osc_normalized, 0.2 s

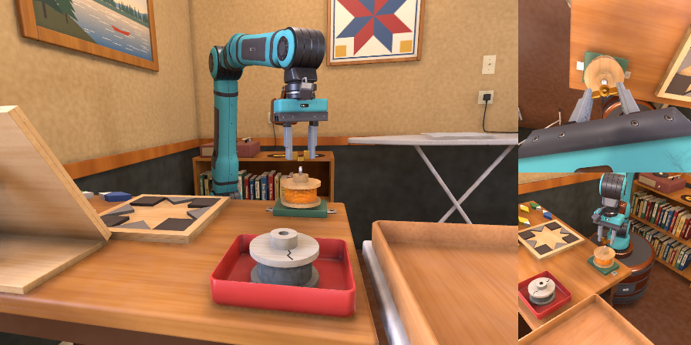R 671 250 936, 0 -1 -100, 21 -98 1, 43. Camera 1331 155 1023, -98 0 -19, 1 100 -3

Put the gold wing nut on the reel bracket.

[-0.004, -0.002, -0.028, 0.000, 0.000, 0.000, 0.40]
